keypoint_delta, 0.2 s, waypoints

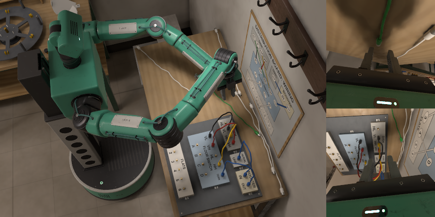R 173 1268 776, 11 97 -21, 94 -3 35, 32. L 66 1501 1054, -40 75 52, -79 0 -61, 32. Base. Camera 1542, -7 87 49, 100 9 0

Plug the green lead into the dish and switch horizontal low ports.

R500500500 L500500500 B500500500
